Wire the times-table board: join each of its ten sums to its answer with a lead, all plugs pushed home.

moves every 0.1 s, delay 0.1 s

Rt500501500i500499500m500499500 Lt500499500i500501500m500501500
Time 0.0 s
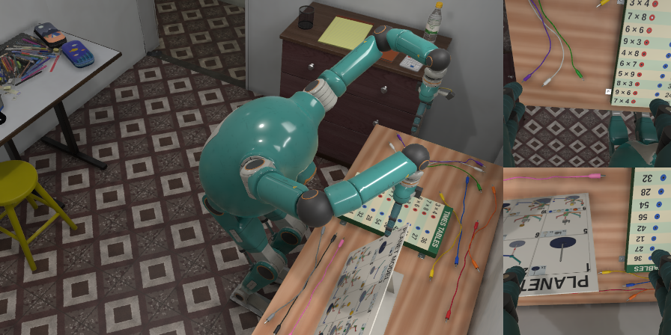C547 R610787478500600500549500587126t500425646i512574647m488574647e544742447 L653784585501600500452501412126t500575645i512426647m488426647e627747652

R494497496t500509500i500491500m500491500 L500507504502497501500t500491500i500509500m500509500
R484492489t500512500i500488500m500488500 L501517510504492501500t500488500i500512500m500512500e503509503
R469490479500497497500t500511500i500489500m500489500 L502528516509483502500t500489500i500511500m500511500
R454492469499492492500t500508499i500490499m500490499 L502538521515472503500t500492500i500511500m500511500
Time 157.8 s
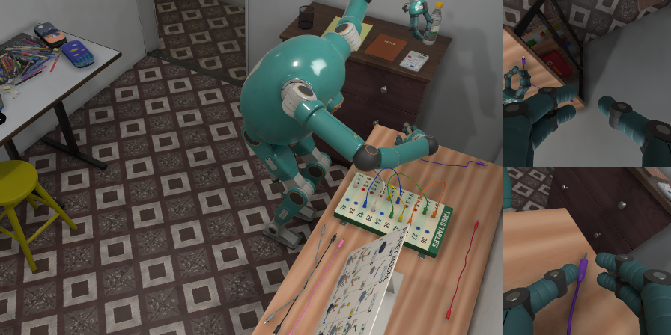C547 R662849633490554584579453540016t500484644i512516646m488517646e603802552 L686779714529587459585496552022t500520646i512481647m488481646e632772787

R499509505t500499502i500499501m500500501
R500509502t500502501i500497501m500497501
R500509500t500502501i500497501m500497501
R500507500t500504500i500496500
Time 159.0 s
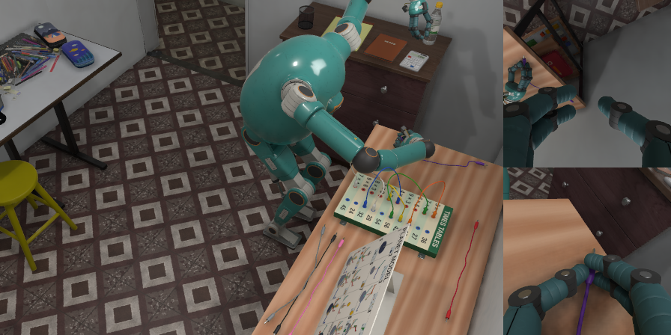C547 R662856635490554584579453540000t500494644i512504645m488513647e604806553 L686779714529587459585496552022t500520646i512481647m488481646e632772787

Rt500512494m500484493
R501501500t500514492i500491496m500481492
R500489500t500517490i500489494m500479490e501487497
R500472498498501501500t500518490e501476494
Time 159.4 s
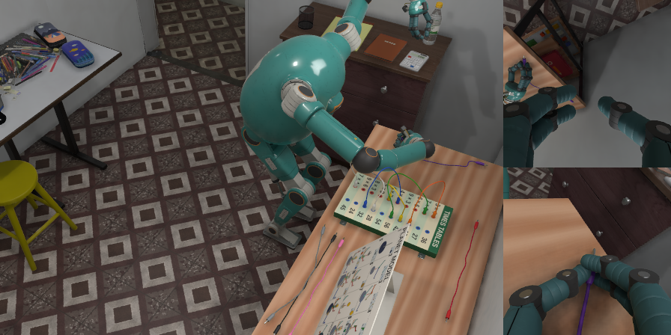C547 R662855635490554584579453540000t500495643i512502644m488513647e604806553 L686779714529587459585496552022t500520646i512481647m488481646e632772787

R500454492490502504500t500516491i500491495m500481491e501457492
R499446483481503508500t500513494i500494497m500483493e504440496
R499453470475505510500t500510495i500495498m500485494e502435500
R500466458471507510500t500513493i500494497m500483493e498441503
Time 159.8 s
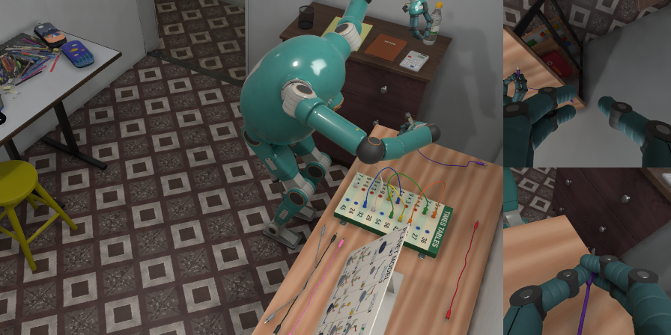C547 R662838631489565575583464543000t500495643i512501644m488513647e605788551 L686779714529587459585496552022t500520646i512481647m488481646e632772787

R500480451469509510500t500515492i500491496m500481492e499450507
R500489449468510509500t500517490i500490494m500479491
R500494449467511508500t500518489i500489494m500479490
R500498449466512506500t500519489i500489494m500478490
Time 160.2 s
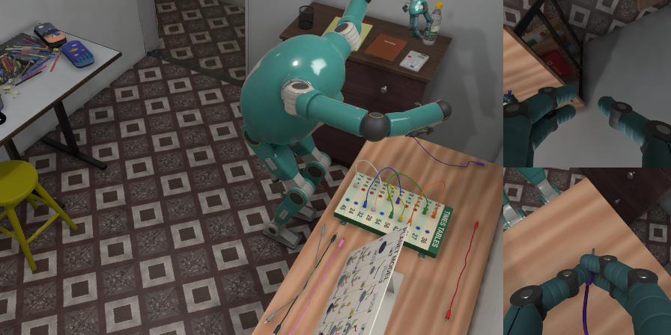C547 R661828610485590541591497540000t500495643i512501644m488512647e604766553 L686779714529587459585496552022t500520646i512481647m488481646e632772787

R500499449466512504500e505474517
R500501449466512503500e505479517
R499502447467511501500e505484515
R498504446468510500500e504489512
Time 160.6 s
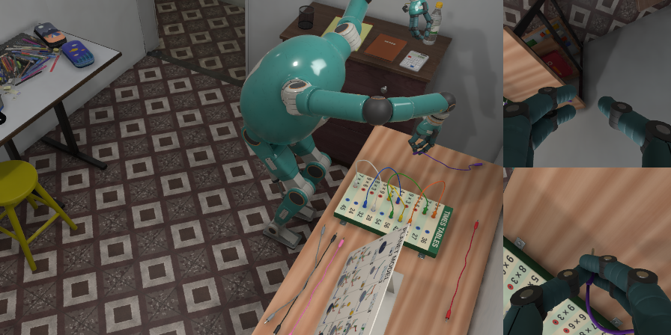C547 R661827586481598496597519517000t500496643i512501644m488513647e605755560 L686780714529587459585496552022t500520646i512481647m488481646e632772787

R491509447471509499500e501494505
R482515448475508498500e495497496
R475518447482505498500t500516491i500491495m500480491e487500485
R473518449490503499500t500517490i500490494m500479490e481504477
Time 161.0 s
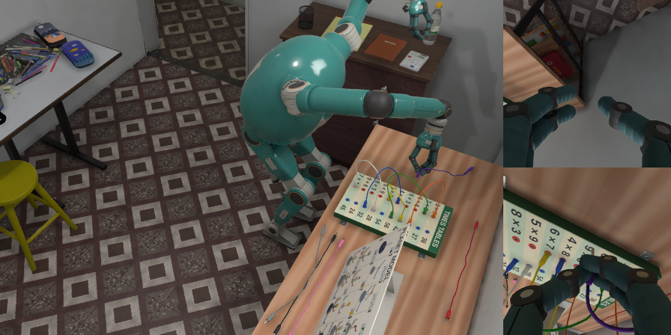C547 R658830564479589461598522496000t500496643i512501644m488513647e605751561 L686779714529587459585496552022t500520646i512481647m488481646e633773787

R479514461496501499500t500516491i500491495m500480491e482503480
R487509476t500510495i500495498m500484494
R494504490t500506497i500499499m500488495
hold
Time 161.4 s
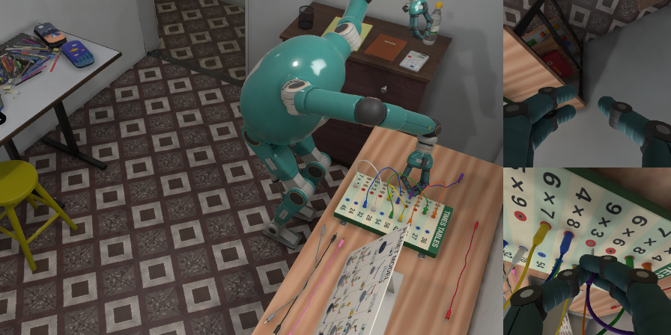C547 R647837544479584450598519490000t500496643i512501644m488513648e597752553 L686779713529587459585496552022t500520646i512481647m488481646e632772787

Ri500498499
hold
hold
hold
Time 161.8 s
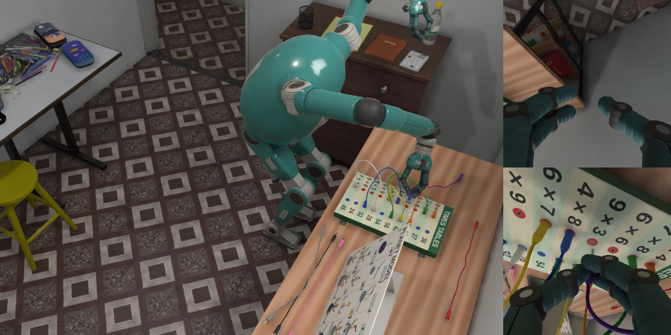C547 R647837543479584450598519490000t500495644i512502644m488513648e597752553 L686779714529587459585496552022t500520646i512481647m488481646e632772787

R498504501498500499500
R497507502496500498500
R497507501
R498506499498500500500
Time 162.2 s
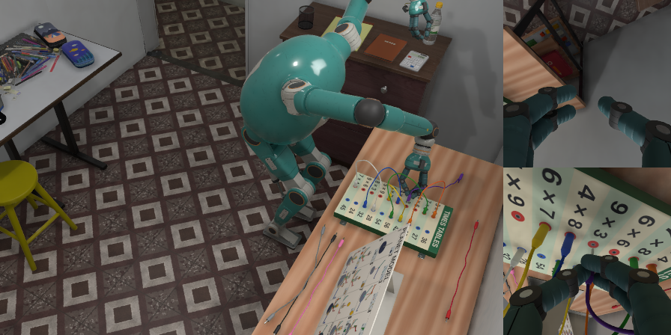C547 R646838544480583447598517489000t500495644i512502644m488513648e598753553 L686779714529587459585496552022t500520646i512481647m488481646e632772787

R499506497499500500500
R500505497
R500505498
R500505500
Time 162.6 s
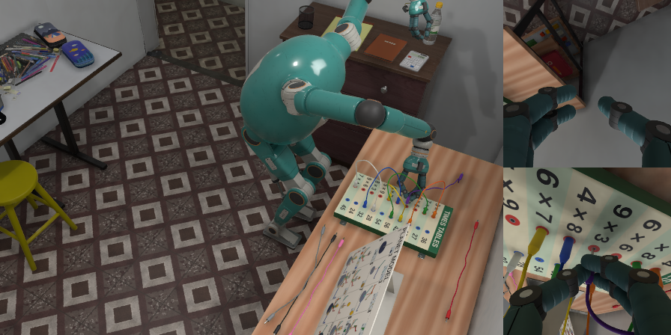C547 R646841543480582446598517489000t500495644i512502644m488513648e598754553 L686779714529587459585496552022t500520646i512481647m488481646e632772787

R500503501
hold
hold
hold
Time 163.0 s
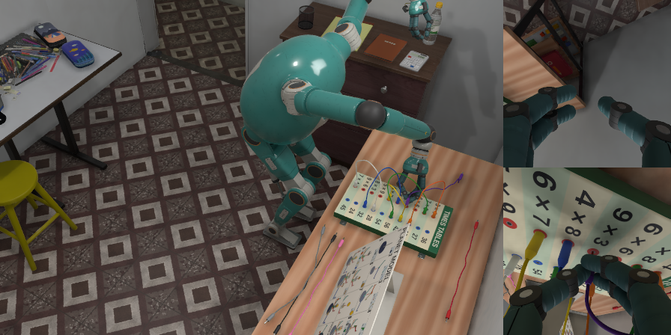C547 R646842543480582446598517489000t500495644i512502644m488513647e598755553 L686779714529587459585496552022t500520646i512481647m488481646e632772787

hold
hold
R500501500
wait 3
R499504500
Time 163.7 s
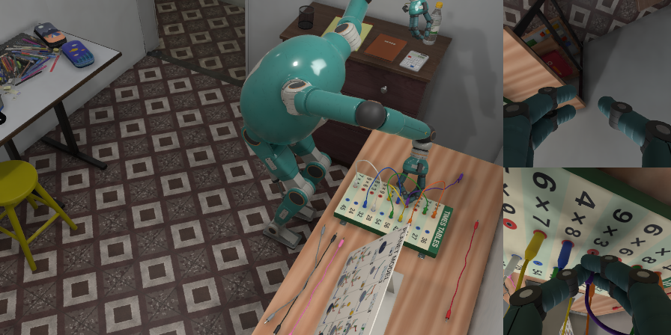C547 R646842543480582446598517489000t500495644i512502644m488512647e598755553 L686779714529587459585496552022t500520646i512481647m488481646e632772787

R499508500501500500500
R498511500t500509496i500496498m500487495
R497513500502501501500t500511495i500495498m500486495
R496513500t500513493i500493496m500484493
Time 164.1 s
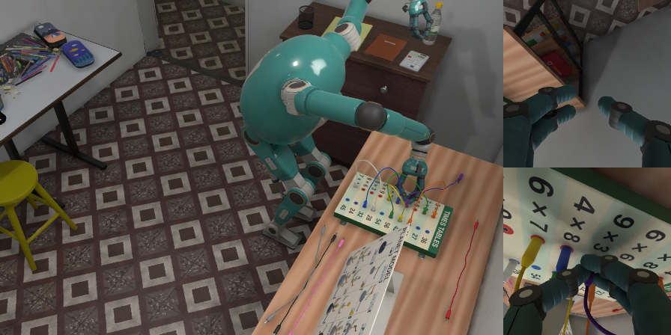C547 R645845543480582446598516489000t500495644i512502644m488512647e599756552 L686779714529587459585496552022t500520646i512481647m488481646e632772787

R496514500502500502500t500515492i500491496m500482493
Rt500517491i500490495m500481492
Rt500518489i500489494m500479491
hold
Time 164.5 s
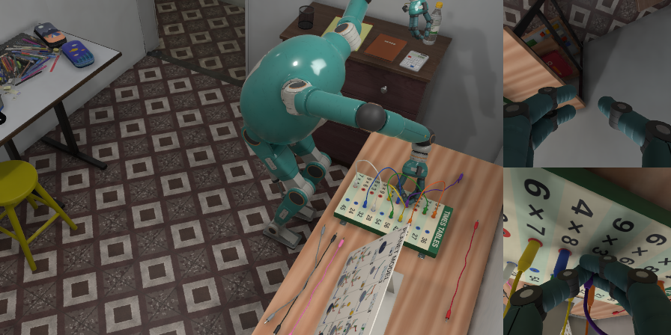C547 R646846543480582447598517489000t500496643i512501644m488511646e599757552 L686780714529587459585496552022t500520646i512481647m488481646e632772787

hold
Rt500517490
Rt500516491i500490495m500481492
R497506501501500501500t500507496i500496498m500491497
R499501501500500500500t500499500i500501500m500500501
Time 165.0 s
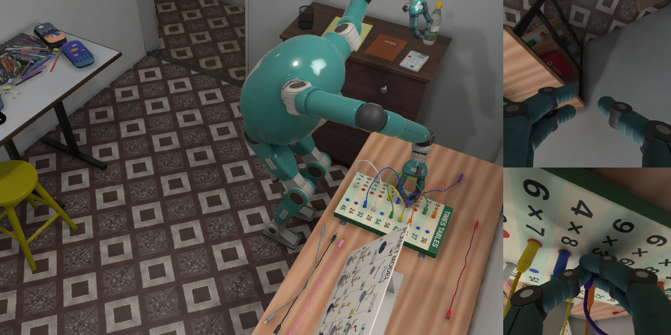C547 R646846543480582447598517489000t500496643i512500644m488512646e599757552 L686779714529587459585496552022t500520646i512481647m488481646e632772787

R499500500t500498500i500502500m500501500
R499500500t500498500i500503500m500503500
R500500501t500497500i500504500m500504500
R501499502t500490501i500512501m500508500e501496503
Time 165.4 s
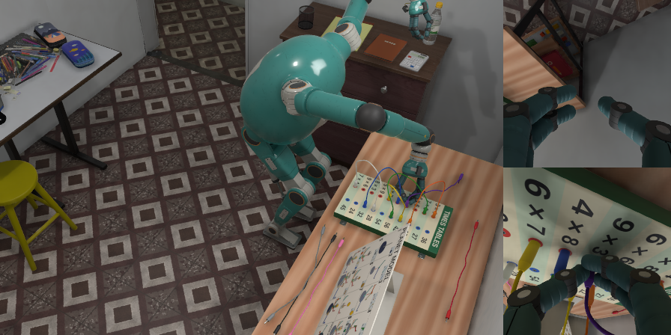C547 R646846543480582447598517489000t500494643i512503644m488514647e599757552 L686779714529587459585496552022t500520646i512481647m488481646e632772787

R502497504t500489502i500513502m500508500
R504493507t500490502i500512502m500504500
R508480519m500499500
R513463534t500497501i500504501
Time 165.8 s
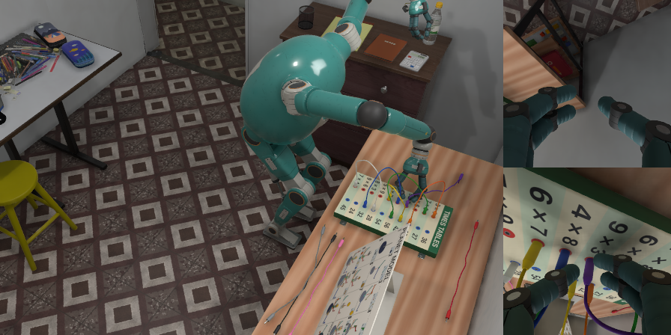C547 R647843545480582447598517489019t500483645i512516646m488521647e600756554 L686779714529587459585496552022t500520646i512481647m488481646e633772787

R515452542503495501500
R514449542506488502500t500499500e497473515
R509446535509482502500t500499500e488471509
R505443527510478501500e479472501
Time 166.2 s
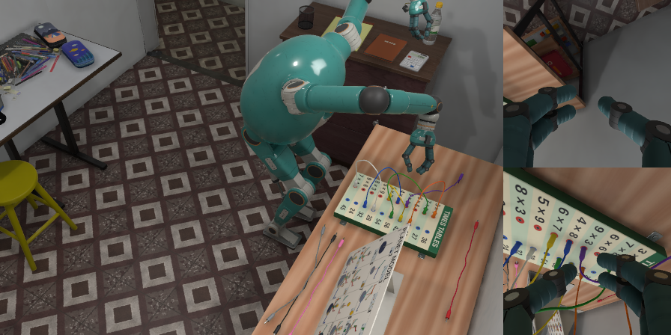C547 R653822563485585450598518502021t500481645i512518646m488519647e601746560 L686779714529587459585496552022t500520646i512481647m488481646e632772787

R498441515510475501500e468475491
R491439504510473500500e460482482
R480444493509472499500e451495470
R468450485508470499500e444504465
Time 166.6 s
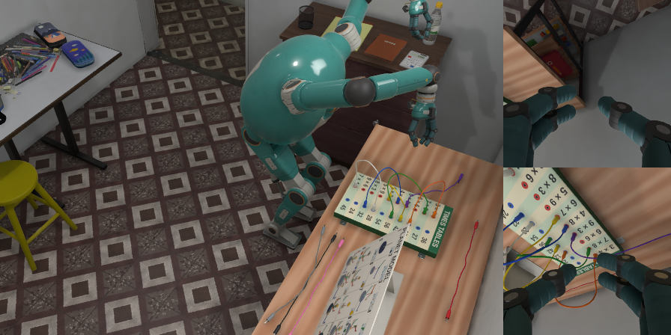C547 R651796569503592461589515543021t500480645i512518646m488519647e588735557 L686780714529587459585496552022t500520646i512481647m488481646e632772787

R458462478506469498500e436514462
R451473475504469496500e431526463
R445484473503470495500e425533470
R443492472501470495500e421536480
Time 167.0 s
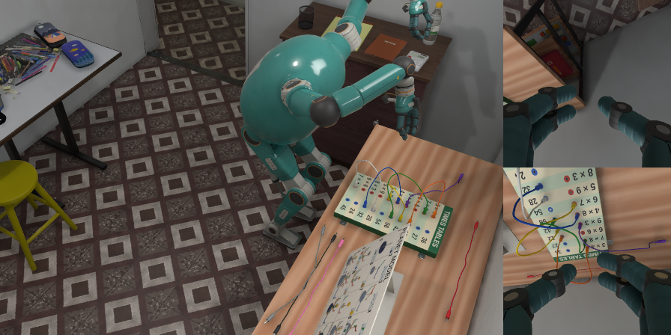C547 R632781560523594476560506580021t500480645i512518646m488519647e560741541 L686779714529587459585496552022t500520646i512481647m488481646e632772787

R442497471500471494500e418539491
R441500471499473493500
R440500471498475493500
R440501471497477493500
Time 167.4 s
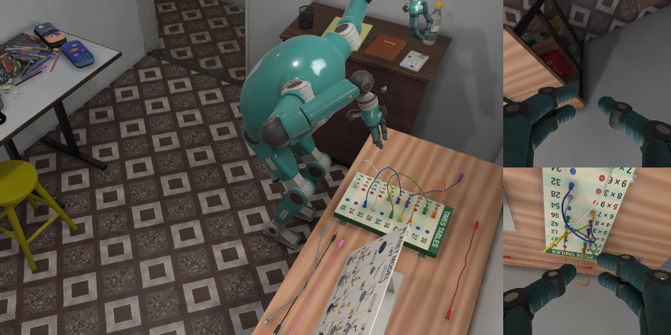C547 R607779548541590489522502598021t500480645i512518646m488519647e523759537 L686779714529587459585496552022t500520646i512481647m488481646e632772787

R451501476497483494500e448530524
R468500484498490497500
R485500492499495499500
hold
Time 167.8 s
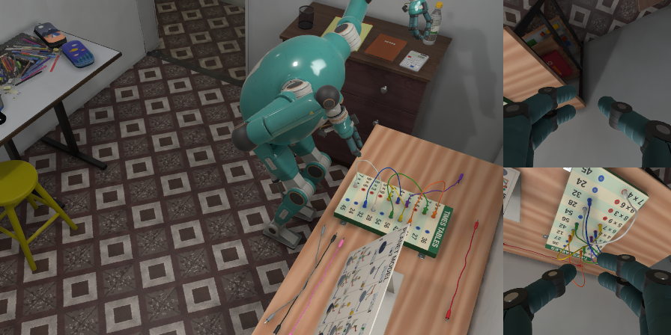C547 R589779539550586496500504600021t500480645i512518646m488519647e500772546 L686779714529587459585496552022t500520646i512481647m488481646e632773787

hold
R500500500
hold
B501499500
B502496500
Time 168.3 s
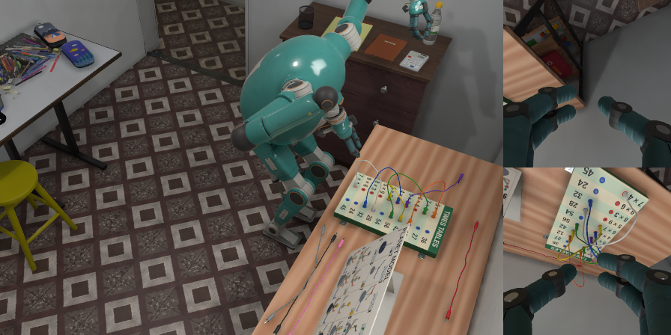C547 R588780539550586497500504600021t500480645i512518646m488519647e499773547 L686779714529587459585496552022t500520646i512481647m488481646e633773787

B503493500
B505490500
B507486500
B508483500
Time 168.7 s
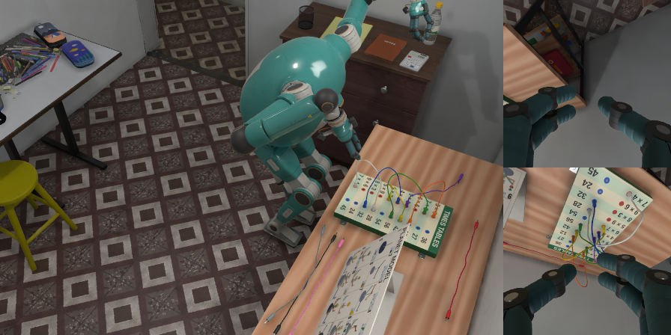C547 R588779535550586496500504600021t500480645i512518646m488519647e499773543 L686779710529587459585496552022t500520646i512481647m488481646e632773783

B510481500
B511478500
B513475500
B514473500
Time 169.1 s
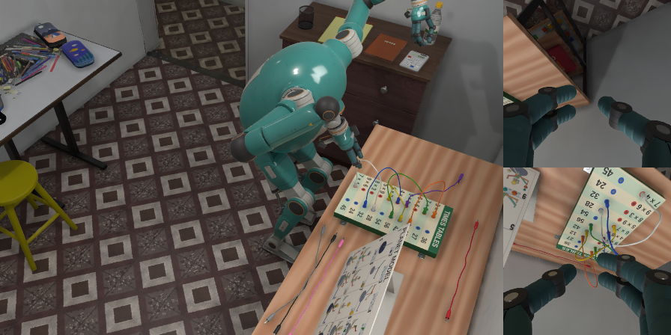C547 R588779525550587496500504600021t500480645i512518646m488519647e499773534 L686779700529587459585496552022t500520646i512481647m488481646e632773774

B515471500
B516469500
B517467500
B517465500
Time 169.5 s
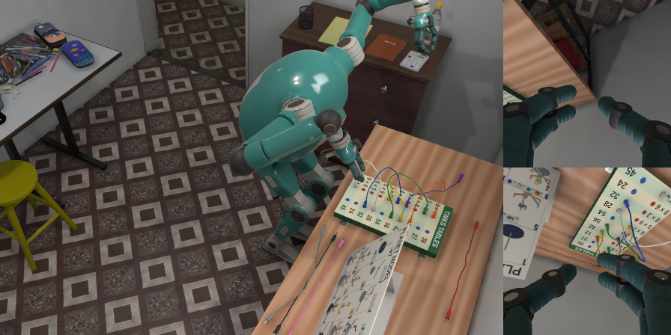C547 R587779512550586497500504600021t500480645i512518646m488519647e498773520 L685779687529587459585496552022t500520646i512481647m488481646e632773760

B518464500
B519463500
B519462500
B519461500
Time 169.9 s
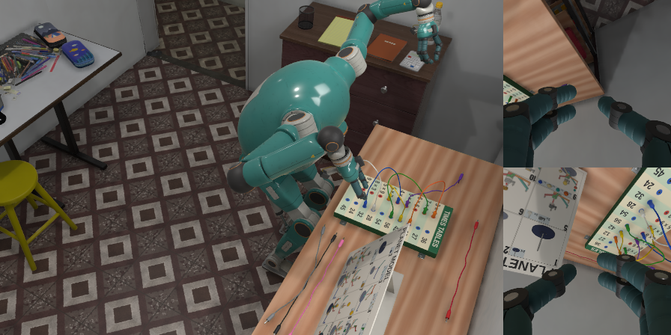C547 R586780492550586497500504600021t500480645i512518646m488519647e497773502 L684779667529587459585496552022t500520646i512481647m488481646e631773742

B519461501
B520462501
B520462500
B519462500
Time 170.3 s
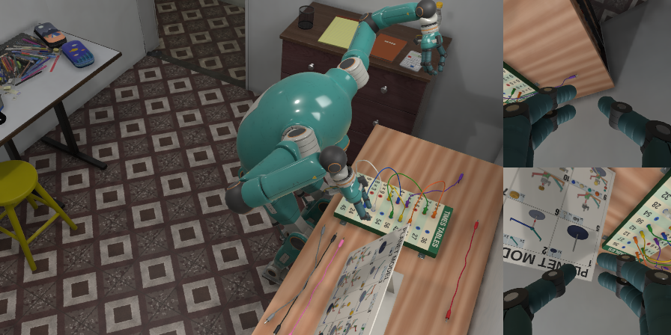C547 R586780473550586497499504600021t500480645i512518646m488519647e497773483 L683779648529587459585496552022t500520646i512481647m488481646e630773723

B518463500
B518465500
B517466500
B516468500
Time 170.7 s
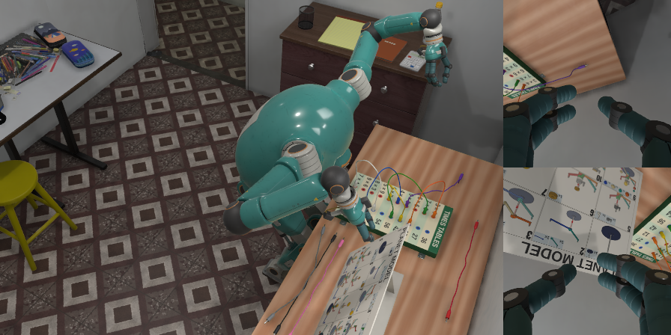C547 R585780455550586497499504600021t500480645i512518646m488519647e496773464 L683779629529587459585496552022t500520646i512481647m488481646e629773704

B516469500
B515471500
B513474500
B512477500
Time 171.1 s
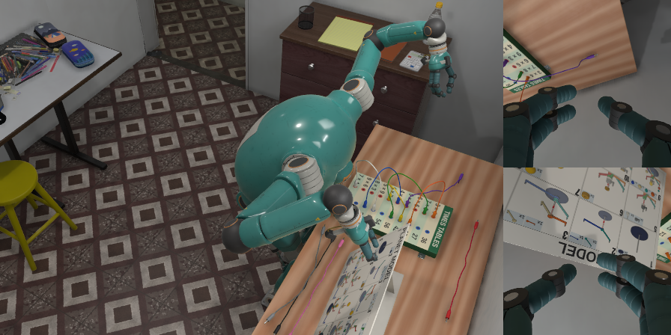C547 R585780440550587497499504600021t500480645i512518646m488519647e496773449 L682779614529587459585496552022t500520646i512481647m488481646e629773689

B510479500
B509481500
B508485500
B506488500
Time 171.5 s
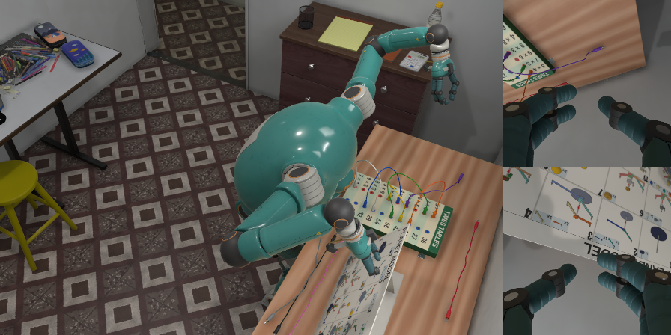C547 R584780430550586497499504600021t500480645i512518646m488519647e495773438 L682779604529587459585496552022t500520646i512481647m488481646e628773678

B504491500
B503494500
hold
hold
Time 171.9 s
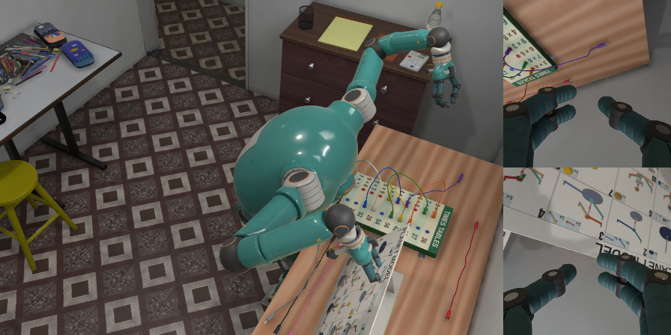C547 R584780426550586497499504600021t500480645i512518646m488519647e495773433 L682779600529587459585496552022t500520646i512481647m488481646e628773674

hold
hold
hold
L505509494504502499500
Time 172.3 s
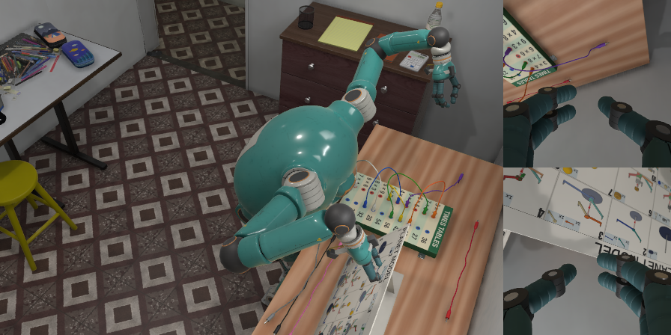C547 R584780426550586497499504600021t500480645i512518646m488519647e495773433 L682779601529587459585496552022t500520646i512481647m488481646e628773674

L511520488509506497500
L516532482517512494500
L518539477526518492500
L520536473531522492500
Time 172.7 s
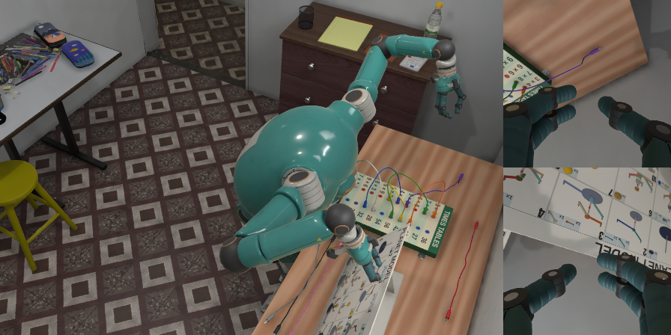C547 R584780426550586497499504600021t500480645i512518646m488519647e495773433 L687790595530591473591481538022t500520646i512481647m488481646e633769671

L523527470532523494500
L525519468533523497500
L525515467533523499500e553483439
L522521470533523501500
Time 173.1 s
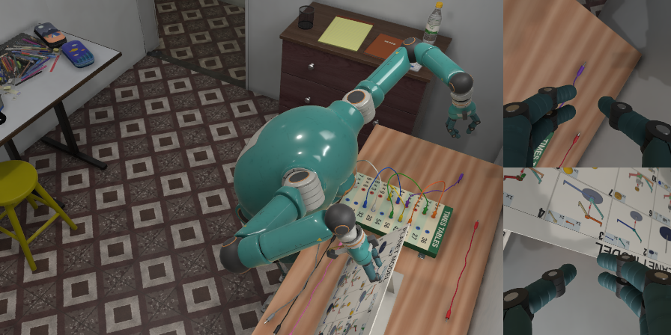C547 R584780426550587497499504600021t500480645i512518646m488519647e495773433 L696801584533594504594467497022t500520646i512481647m488481646e655759653

L517528475534522503500
L512537482534521506500
L509542486534521508500e523503441
L506546490533520511500e515496438
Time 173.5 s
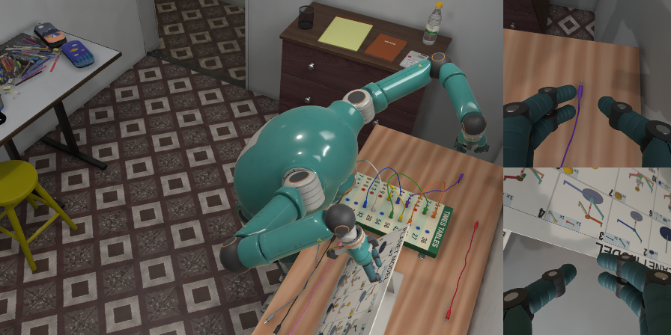C547 R584780426550587497500504600021t500480645i512518646m488519647e495773433 L704815573536582544585491448022t500520646i512481647m488481646e672758625

L503548493532518513500e509495433
L503552496531515513500e508510434
L504553498528512512500e508529443
L503543501518507509500e505528464
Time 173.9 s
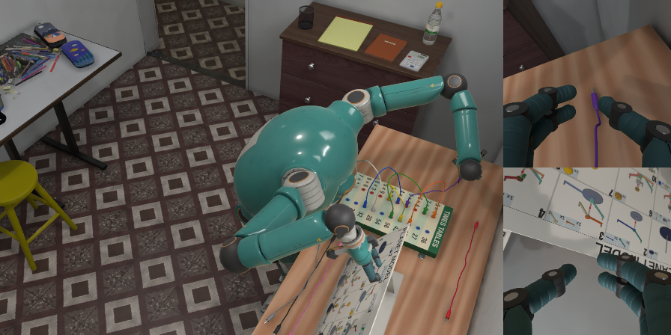C547 R584779426550586497499504600021t500480645i512518646m488519647e495773433 L706836571537560571567535435022t500520646i512481647m488481646e678759597

L502527503507503504500e503519486
L501512502e501507496
Le501503500
hold
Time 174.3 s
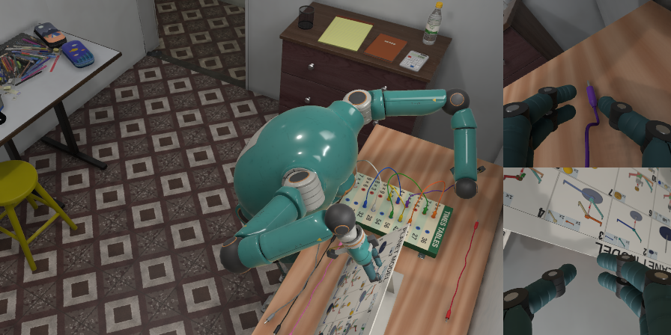C547 R584780426550586497499504600021t500480645i512518646m488519647e495773433 L707847572537554576561547436022t500520646i512481647m488481646e679768586

L500500500500500500500
L500502501t500497500i500504500m500503500
L503505506500501500500t500497499i500502499m500501500
L506509511t500492497i500506498m500506498
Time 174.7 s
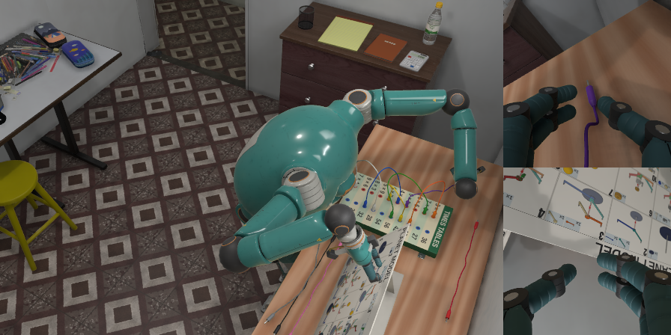C547 R584780426550586497499504600021t500480645i512518646m488519647e495772433 L707847572537554576561547436020t500519646i512483647m488482646e679769587

L506511512500501500500t500498500i500501500m500501500
L505511510500501500500t500494498i500505499m500504499
L504511507t500502501i500499501m500500501
L503511505500501500500t500499500i500501500m500501500
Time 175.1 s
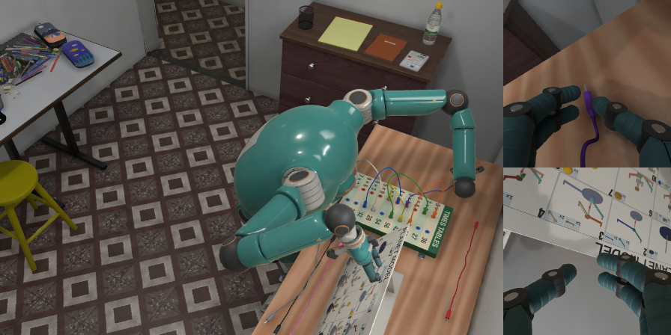C547 R584780426550586497499504600021t500480645i512518646m488519647e495772433 L710852577538554575560547435011t500513644i512486646m488485645e680771589

L501510503t500500502i500501501m500501501
L500508501t500498501i500503501m500503501
L499508500t500498502i500504501m500503501
L499509501t500498501i500505500m500505500
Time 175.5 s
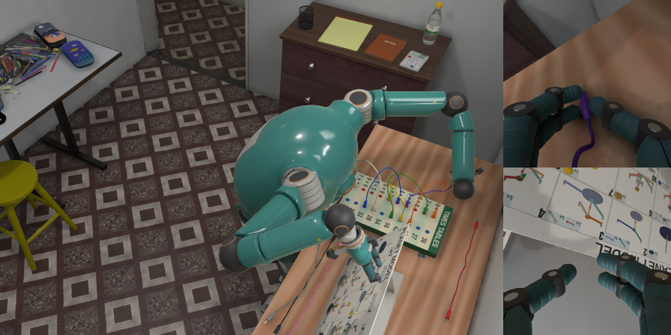C547 R584780426550586497499504600021t500480645i512518646m488519647e495772433 L711855578540553575560546435006t500510644i512487647m488486647e680773589

L498508501t500502502i500506500m500501500
L498508502t500506502i500506500
Lt500502501i500502499m500505498
Lt500496499i500505497m500510496
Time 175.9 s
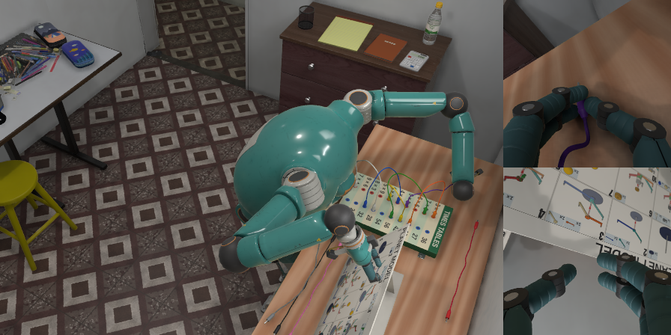C547 R584780426550586497499504600021t500480645i512518646m488519647e495772433 L711856577540553575560546435000t500506643i512493647m488485648e681774589

Lt500490496i500509495m500515494
Lt500489495i500510495m500517494
Lm500517494
hold
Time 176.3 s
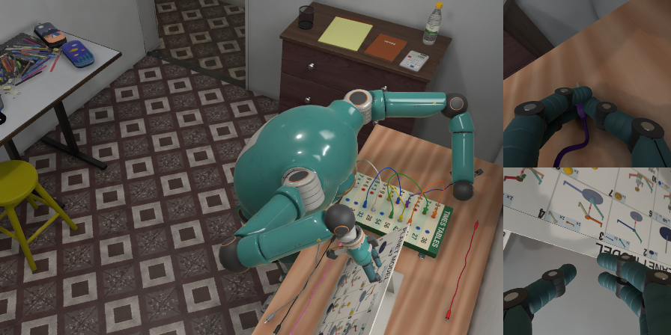C547 R584780426550586497499504600021t500480645i512518646m488519647e495772433 L711856578540553575560547435000t500504643i512497645m488485647e681774589

L498504501t500488493i500510495m500520492
L498491500t500485491i500512493m500523490
L499473497500501502500t500484490i500512493
L497453492500504510500t500486492i500510495m500520492
L492443487500507520500t500491496i500505498m500515495e492462514
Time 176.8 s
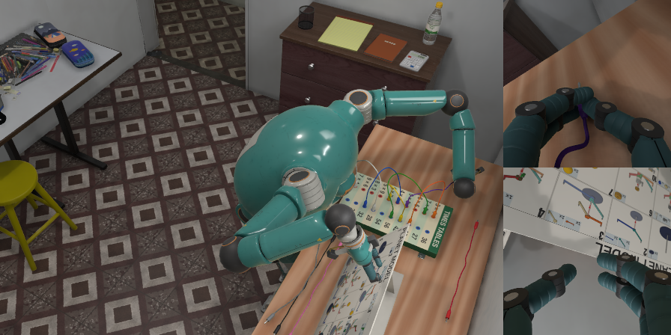C547 R584780426550587497499504600021t500480645i512518646m488519647e495772433 L711850577539554575559548435000t500503642i512498644m488486647e680770590

L487446479500510527500t500494498i500503499m500512496e490464507
L482455471500512531500t500492496i500505497m500514494e489469495
L478467464499514532500t500489494i500507496m500516493e490477485
L474478459498516533500t500486492i500509495m500518492e491484477
